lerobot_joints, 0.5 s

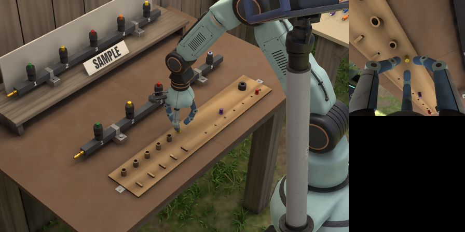R joints -7 24 113 -1 34 69, 426 55 852, 0 1 -100, 47 -88 -1, 32, tips 0 -24 147, 21 12 146, -21 13 147. Torso joints 236. Base. Camera -495 1148 2109, 49 -57 -65, -75 -66 2
{"j1.pos": -6.8, "j2.pos": 24.2, "j3.pos": 112.6, "j4.pos": -1.2, "j5.pos": 33.6, "j6.pos": 69.4, "grip.pos": 23, "thumb_x.pos": 0.0, "thumb_y.pos": -23.9, "thumb_z.pos": 146.7, "index_x.pos": 21.1, "index_y.pos": 11.8, "index_z.pos": 146.5, "middle_x.pos": -20.7, "middle_y.pos": 12.7, "middle_z.pos": 146.9, "t1.pos": 236.0, "forward.pos": 0.0, "left.pos": 0.0, "turn_left.pos": 0.0}

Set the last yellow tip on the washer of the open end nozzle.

{"j1.pos": -6.7, "j2.pos": 27.5, "j3.pos": 112.5, "j4.pos": -1.3, "j5.pos": 30.4, "j6.pos": 69.4, "grip.pos": 5, "thumb_x.pos": 0.0, "thumb_y.pos": -17.2, "thumb_z.pos": 144.9, "index_x.pos": 13.5, "index_y.pos": 7.3, "index_z.pos": 144.6, "middle_x.pos": -13.2, "middle_y.pos": 7.1, "middle_z.pos": 144.8, "t1.pos": 236.0, "forward.pos": 0.2, "left.pos": 0.0, "turn_left.pos": 0.0}
